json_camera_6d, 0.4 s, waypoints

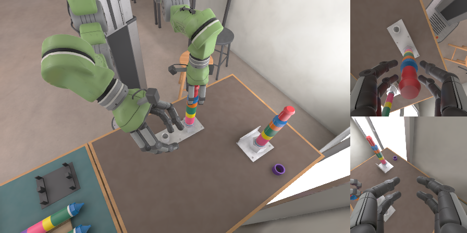R -9 48 436, 68 55 49, -26 80 -54, 34, tips 18 -25 146, 18 25 146, -18 25 146, -18 -25 147. L 68 -80 668, -1 55 83, -4 -83 55, 45, tips 18 30 147, 18 -31 146, -18 -31 147, -18 30 146. Camera 747, 1 -55 -83
{"right": {"position": [-0.009, 0.048, 0.436], "rotation": [0.687, -0.237, -0.687, -0.261, 0.802, -0.537], "gripper": 0.034, "thumb": [0.018, -0.025, 0.146], "index": [0.018, 0.025, 0.146], "middle": [-0.018, 0.025, 0.146], "ring": [-0.018, -0.025, 0.147]}, "left": {"position": [0.068, -0.080, 0.668], "rotation": [-0.999, 0.024, -0.030, -0.036, -0.835, 0.550], "gripper": 0.045, "thumb": [0.018, 0.030, 0.147], "index": [0.018, -0.031, 0.146], "middle": [-0.018, -0.031, 0.147], "ring": [-0.018, 0.030, 0.146]}}

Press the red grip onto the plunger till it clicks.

{"right": {"position": [-0.009, 0.048, 0.436], "rotation": [0.686, -0.237, -0.688, -0.261, 0.802, -0.537], "gripper": 0.034, "thumb": [0.018, -0.025, 0.146], "index": [0.018, 0.025, 0.147], "middle": [-0.018, 0.026, 0.146], "ring": [-0.018, -0.026, 0.147]}, "left": {"position": [0.083, -0.098, 0.643], "rotation": [-0.999, 0.023, -0.030, -0.036, -0.836, 0.548], "gripper": 0.038, "thumb": [0.018, 0.025, 0.146], "index": [0.018, -0.024, 0.145], "middle": [-0.018, -0.023, 0.146], "ring": [-0.018, 0.023, 0.145]}}
